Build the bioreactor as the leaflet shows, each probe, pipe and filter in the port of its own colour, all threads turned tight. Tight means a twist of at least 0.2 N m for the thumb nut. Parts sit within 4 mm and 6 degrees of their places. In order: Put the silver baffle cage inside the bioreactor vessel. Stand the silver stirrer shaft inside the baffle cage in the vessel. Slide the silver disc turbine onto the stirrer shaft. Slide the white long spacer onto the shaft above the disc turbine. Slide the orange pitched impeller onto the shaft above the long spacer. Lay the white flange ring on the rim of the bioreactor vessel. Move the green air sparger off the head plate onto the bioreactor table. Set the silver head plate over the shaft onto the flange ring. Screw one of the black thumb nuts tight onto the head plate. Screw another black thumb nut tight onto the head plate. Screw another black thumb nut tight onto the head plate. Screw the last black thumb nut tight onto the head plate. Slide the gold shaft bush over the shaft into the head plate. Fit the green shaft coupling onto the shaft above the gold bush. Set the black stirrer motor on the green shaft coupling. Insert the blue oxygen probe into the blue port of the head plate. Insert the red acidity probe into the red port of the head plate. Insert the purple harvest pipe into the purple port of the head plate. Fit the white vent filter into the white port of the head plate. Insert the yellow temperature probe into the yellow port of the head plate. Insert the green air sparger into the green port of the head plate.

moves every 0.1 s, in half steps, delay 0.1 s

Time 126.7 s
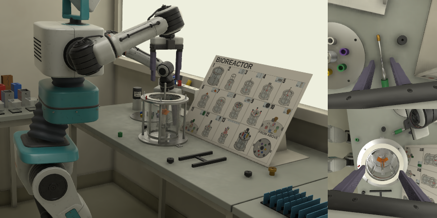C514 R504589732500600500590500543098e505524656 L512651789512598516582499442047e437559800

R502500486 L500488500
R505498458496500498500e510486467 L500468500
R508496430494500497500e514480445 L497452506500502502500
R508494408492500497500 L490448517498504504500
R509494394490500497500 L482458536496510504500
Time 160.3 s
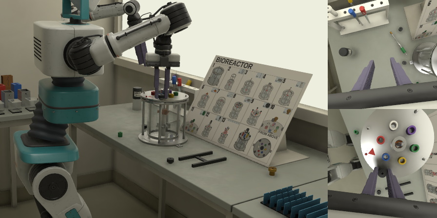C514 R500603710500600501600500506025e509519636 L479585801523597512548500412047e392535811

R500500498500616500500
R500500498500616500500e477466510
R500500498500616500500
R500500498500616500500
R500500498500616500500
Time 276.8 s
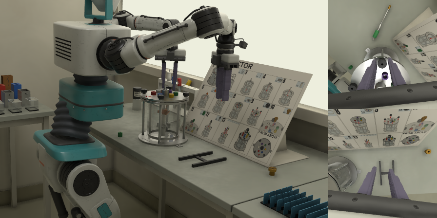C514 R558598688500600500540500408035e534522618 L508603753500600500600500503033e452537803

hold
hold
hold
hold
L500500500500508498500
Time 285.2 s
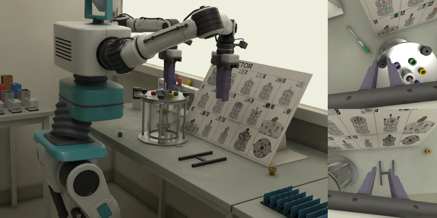C514 R558598688500600500540500408035e534522618 L508603753500600500535500406025e452541803

L500500500500616502500
L500500500500616500500
L500500500500616500500e502508500
L500500500500616500500
L500500500500616500500
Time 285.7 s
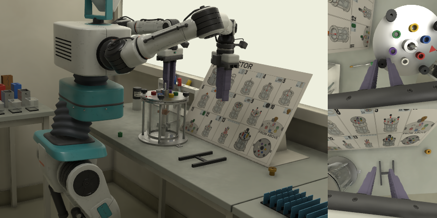C514 R558597688500600500540500408035e534522618 L508603753500600500432500427025e453544803

L500500500500616500500e500504500
L500500500500616500500
L500500500500616500500
L500500500500616500500
L500500500500616500500e502502498
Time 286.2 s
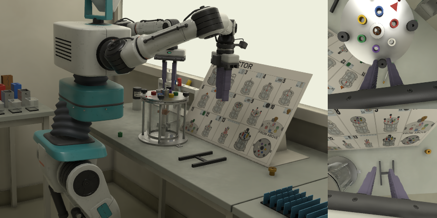C514 R558598688500600500540500408035e534522618 L508603753500600500404500528025e453546803

L500500500500616500500
L500500500500616500500
L500500500500616500500
L500500500500616500500e502500498
L500500500500616500500
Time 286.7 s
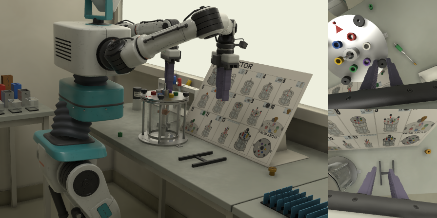C514 R558598688500600500540500408035e534522618 L508603753500600500482500598025e454549804

L500500500500608500500
L500500500500568500500
L500500500500524500500
hold
hold
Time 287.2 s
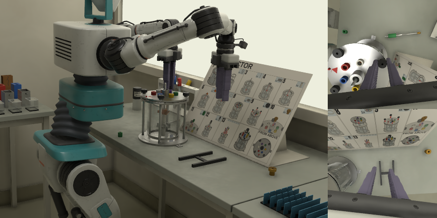C514 R558598688500600500540500408035e534522618 L508603753500600500554500584025e454549804

L500500500500500500510
L500500500500500500508
hold
hold
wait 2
L500500500500488500500
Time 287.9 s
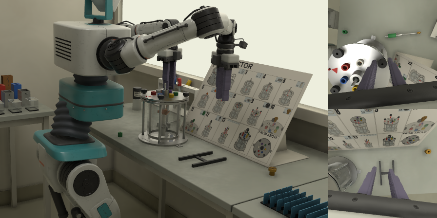C514 R558598688500600500540500408035e534522618 L508603753500600500554500584033e454549804

L500500500500466500500
L500500500500438500500
L500500500500410500500e500488498
L500500500500394500500
L500500500500388500500
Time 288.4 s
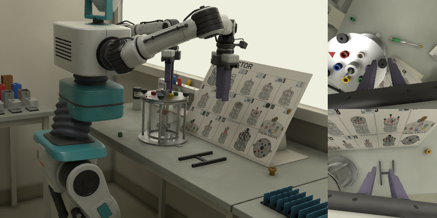C514 R558598688500600500540500408035e534523618 L508603753500600500512500599033e454548803

L500500500500388500500
L500500500500388500500
L500500500500388500500e500490500
L500500500500390500500
L500500500500390500500
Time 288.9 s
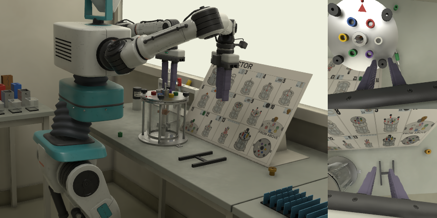C514 R558597689500600500540500408035e534522618 L508603753500600500419500558033e453547803

L500502500500388500500e496490502
L500500500500388500500
L500498500500388500500
L500498500500388502500
L500500500500388500500e498488500
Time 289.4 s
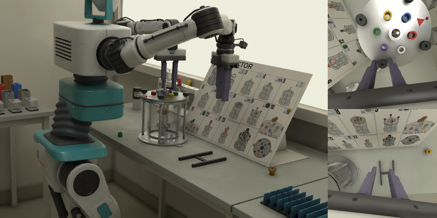C514 R558598688500600500540500408035e534522618 L508603753500600500410500457033e453545804

L500500500500390500500
L500500500500390500500
L500500500500388500500e496490502
L500500500500388500500
L500500500500388500500
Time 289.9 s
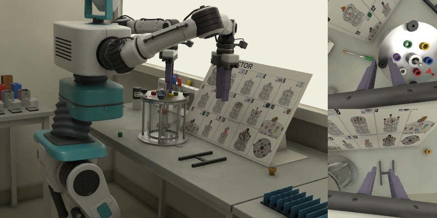C514 R558598688500600500540500408035e534522618 L508603753500600500494500400033e453542803

L500500500498388500500e496486500
L500500500498388500500
L500500500500390500500
L500500500500390500500
L500500500500388500500e498484498
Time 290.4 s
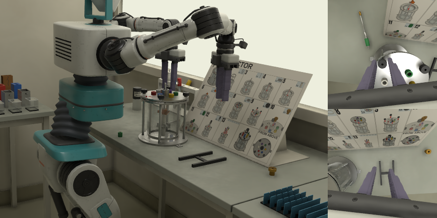C514 R558598688500600500540500408035e534522618 L508603753500600500584500446033e452539803

L500500500500414500500
L500500500500460500500
L500500500500490500500
hold
hold
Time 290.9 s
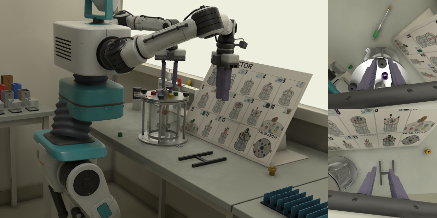C514 R558598688500600500540500408035e534522618 L508603753500600500600500505033e452537803

L500500498500500500467
hold
L500500500
hold
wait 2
L500500500500512500500
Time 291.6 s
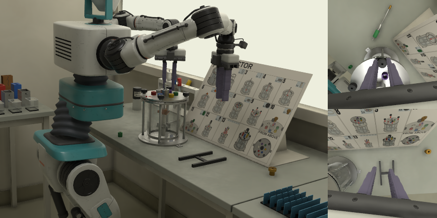C514 R558598688500600500540500408035e534522618 L508603753500600500600500505025e452537803

L500500500500534500500
L500500500500562500500
L500500500500590500500
L500500500500606500500e500508502
L500500500500612500500
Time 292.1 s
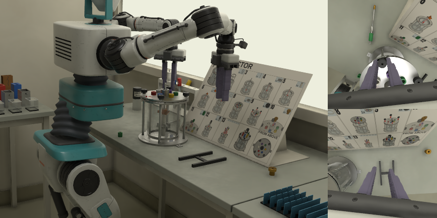C514 R558598688500600500540500408035e534522618 L508603753500600500592500460025e452539803

L502500500500612500500
L502500500500612500500e502508500
L502500500500612500500
L502500500500610500500
L502500500500610500500
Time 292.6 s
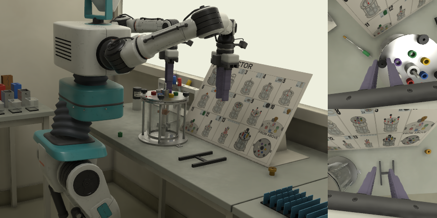C514 R558597688500600500540500408035e534522618 L508603753500600500509500400025e452542803

L502500500500612500500e502508500
L502500500500612500500
L502500498500612500500
L500500498500612500500e502504498
L500500498500612500500
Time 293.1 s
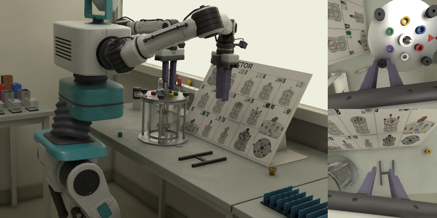C514 R558597688500600500540500408035e534522618 L508603753500600500418500443025e453545804

L500500498500612500500
L500500498500612500500
L500500498500612500500e504502496
L500500498500612500500
L500500498500612500500
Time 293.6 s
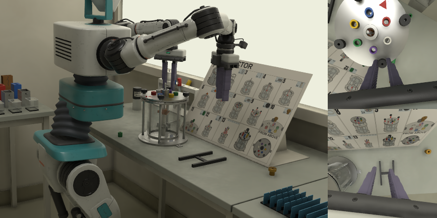C514 R558598689500600500540500408035e534522618 L508604753500600500411500545025e453547804

L500500498502612500500
L500500500500612500500e502502498
L500500500500612500500
L500500500500610500500
L500500500500610500500
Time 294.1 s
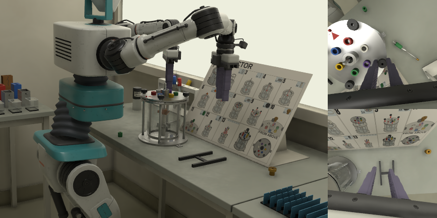C514 R558598688500600500540500408035e534522618 L508604753500600500496500600025e454548803

L500500500500586500500
L500500500500542500500
hold
hold
L500500500500500500510
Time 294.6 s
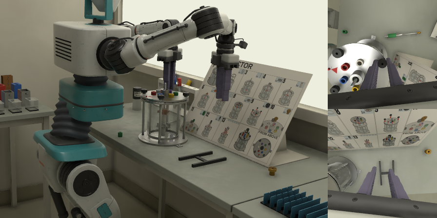C514 R558597688500600500540500408035e534522618 L508604753500600500554500584025e454550803

L500500500500500500508
hold
hold
hold
hold
L500500500500496500500
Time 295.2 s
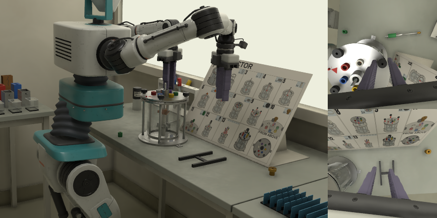C514 R558598688500600500540500408035e534522618 L508604753500600500554500584033e454550803

L500500500500476500500e498494502
L500500500500452500500
L500500500500424500500
L500500500500400500500e498490500
L500500500500390500500
